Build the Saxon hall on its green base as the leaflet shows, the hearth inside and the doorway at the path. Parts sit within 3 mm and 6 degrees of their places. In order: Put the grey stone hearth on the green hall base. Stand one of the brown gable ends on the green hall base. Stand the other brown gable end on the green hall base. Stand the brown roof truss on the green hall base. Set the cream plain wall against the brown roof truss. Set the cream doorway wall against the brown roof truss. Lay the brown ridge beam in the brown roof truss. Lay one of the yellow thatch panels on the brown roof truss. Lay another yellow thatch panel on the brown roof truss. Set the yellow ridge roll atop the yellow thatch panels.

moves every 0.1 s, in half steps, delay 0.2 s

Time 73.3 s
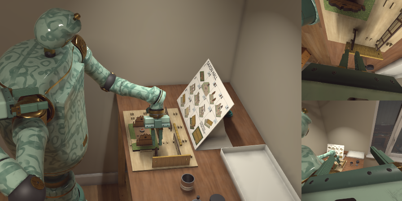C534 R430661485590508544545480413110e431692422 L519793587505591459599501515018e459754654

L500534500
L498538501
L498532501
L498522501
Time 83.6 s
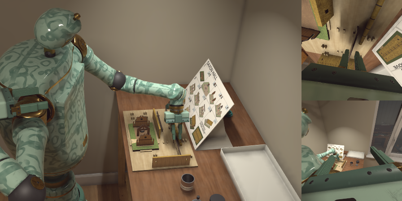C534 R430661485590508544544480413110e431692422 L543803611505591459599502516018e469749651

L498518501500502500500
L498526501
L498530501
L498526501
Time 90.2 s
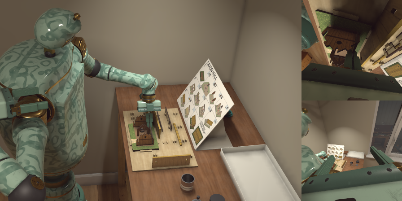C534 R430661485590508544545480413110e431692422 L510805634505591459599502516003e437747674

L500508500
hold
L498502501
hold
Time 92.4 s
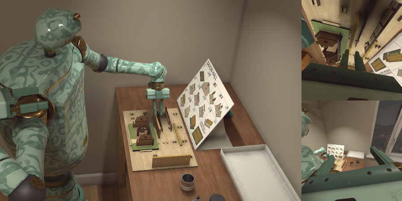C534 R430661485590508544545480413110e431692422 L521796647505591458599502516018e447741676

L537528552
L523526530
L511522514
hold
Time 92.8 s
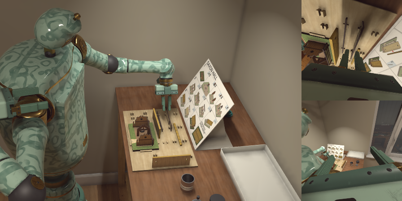C534 R430661485590508544545480413110e431692422 L532799662505590457599502515018e460739671

hold
hold
hold
hold
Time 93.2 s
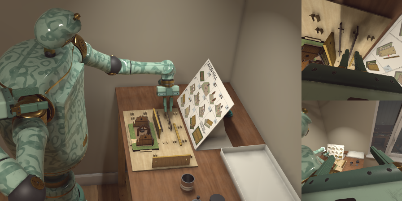C534 R430661485590508544544480413110e431692422 L534802665505591458599501516018e462740670

L498510501
L498520501
L499528498
L499530498
L498528501
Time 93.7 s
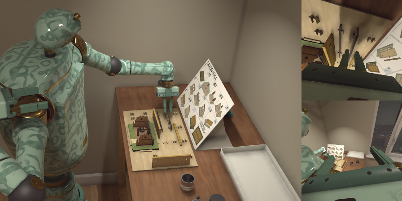C534 R430661485590508544545480413110e431692422 L534804665505591458599501516018e463740669

L498518501
L500508500
hold
hold
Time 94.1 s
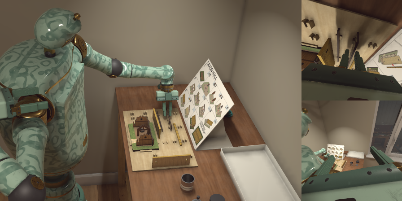C534 R430661485590508544545480413110e431692422 L534810665505591458599502516018e464741666

hold
L498500501500500500482
hold
hold
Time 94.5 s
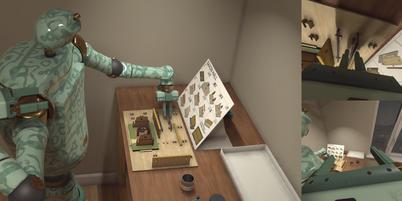C534 R430661485590508544544480413110e431692422 L534810665505591458599501516017e464741666

hold
hold
hold
L500486500
L499466498
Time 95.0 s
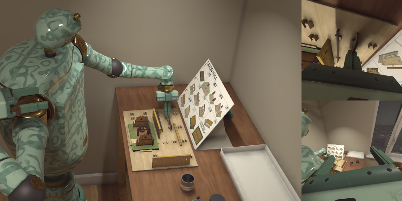C534 R430661485590508544544480413110e431692422 L534810665505591458599501516003e464741666

L491438492
L479422483
L460420467
L441430449
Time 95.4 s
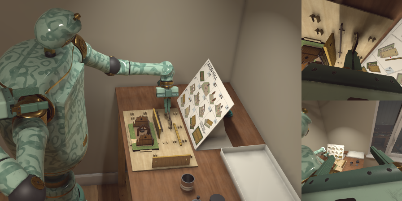C534 R431661485590508544545480413110e431692422 L533804665506591459599501516003e461740670

L426446436
L418460429
L414474427497502502500e431486528
L411488427
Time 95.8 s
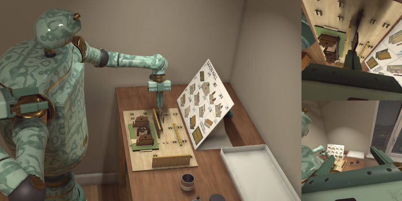C534 R430661485590508544545480413110e431692422 L521789654506591460599500516003e447736680

L413504428
L418516432
L435530444
L451540459498500501500e461530479
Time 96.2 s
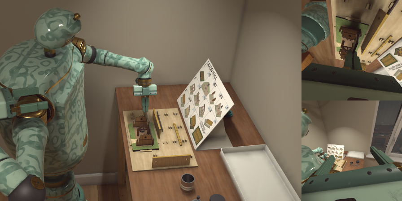C534 R430661485590508544544480413110e431692422 L505787641506591459599501516003e432734685

L473538478
L487528490
L496514498
hold
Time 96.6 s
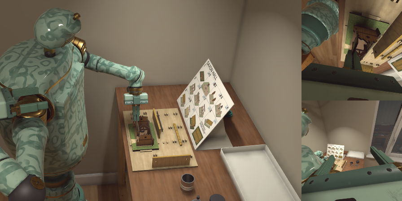C534 R430661485590508544544480413110e431692422 L494795632505591459599502516003e424739681

hold
hold
L500500500
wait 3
L500500500
L498504501
L497506500
L499508498
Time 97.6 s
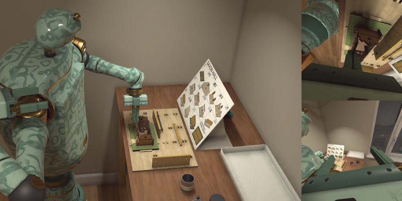C534 R430661485590508544545480413110e431692422 L494796631505591459599502516003e424740681

L500508500
L500510500
L498510501
L498510501
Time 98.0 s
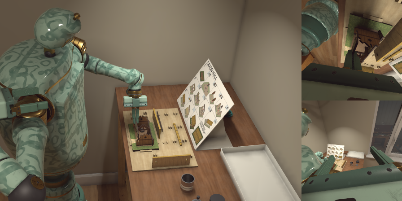C534 R430661485590508544545480413110e431692422 L494797631505591459599502516003e423741680

L498512501
L499512498
L500510500
L500510500
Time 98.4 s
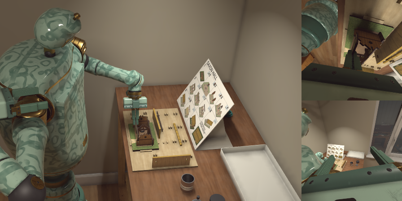C534 R430661485590508544545480413110e431692422 L493799631505591459599502516003e423742679

L500508500
L500506500
hold
L503502500
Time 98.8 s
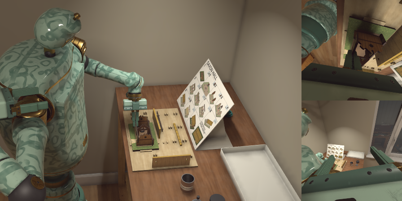C534 R430661485590508544545480413110e431692422 L493802631505591459599502516003e423743678

hold
hold
L500502500
L500504500
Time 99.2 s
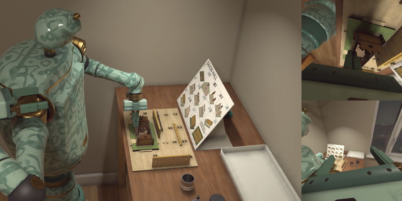C534 R430661485590508544544480413110e431692422 L494803631505591459599502516003e423743678

L500506500
L498508501
L498510501
L498510501500498500500
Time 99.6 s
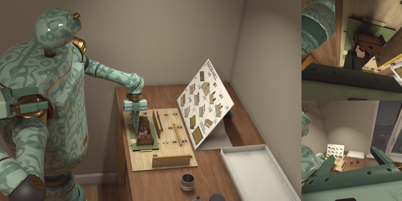C534 R430661485590508544545480413110e431692422 L494803631505591459599502516003e423744678

L500510500
L498510501e496512491
L498510501
L498512501
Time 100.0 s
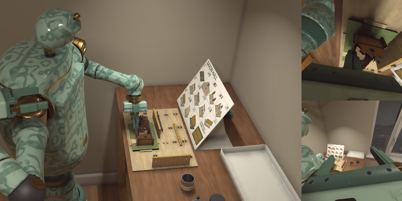C534 R430661485590508544545480413110e431692422 L494806631505591458599502516003e423745677

L500510500
hold
hold
hold
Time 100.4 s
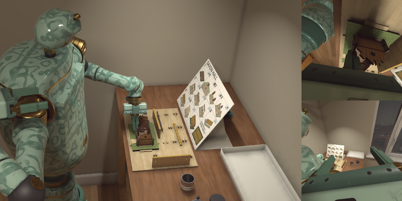C534 R430661485590508544544480413110e431692422 L494808631505591458599502516003e422747675

hold
L498500501500500500515
hold
hold
hold
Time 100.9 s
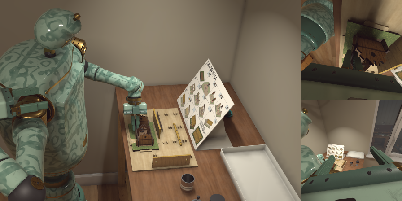C534 R430661485590508544544480413110e431692422 L494808631505591458599502516008e422747675

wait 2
L500486500
L500470500
L500450500
L502436499
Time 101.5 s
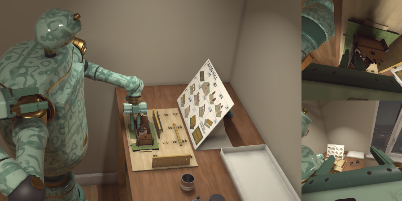C534 R430661485590508544545480413110e431692422 L493807631505591458599502516018e422746676

L509438508500502500500
L520452520e519472521
L541466544e530480513
L558480564e540484510
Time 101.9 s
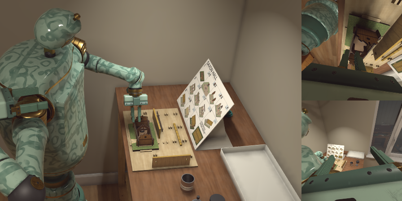C534 R430661485590508544544480413110e431692422 L495794633505591459599501516018e424739681

L570490575e551490504
L573500580e555498496
L572508578e557504489
L567514575e559508482
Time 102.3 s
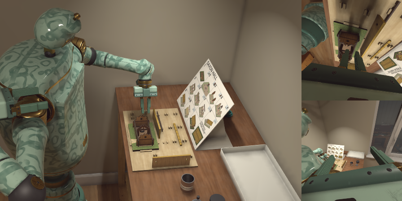C534 R430661485590508544545480413110e431692422 L505791644505591458599502516018e432736683

L558522564
L545526549
L526526531
L512522516
